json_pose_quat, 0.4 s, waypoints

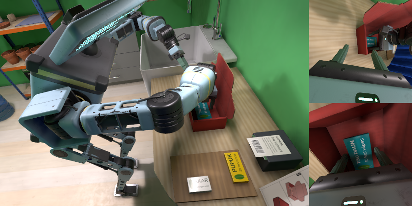R 578 -46 823, -1 1 -100, 100 -2 -1, 80. L 535 133 938, 43 -57 -70, -29 -82 49, 70. Base. Camera 415 -632 1460, -7 72 -69, 99 -3 -14
{"right": {"position": [0.578, -0.046, 0.823], "rotation": [0.004, -0.713, -0.701, 0.000], "gripper": 0.080}, "left": {"position": [0.535, 0.133, 0.938], "rotation": [0.291, 0.918, -0.076, 0.258], "gripper": 0.070}, "base": [0.000, 0.000, 0.000]}

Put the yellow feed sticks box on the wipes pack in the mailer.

{"right": {"position": [0.574, -0.050, 0.892]}, "left": {"rotation": [0.290, 0.919, -0.076, 0.257]}}
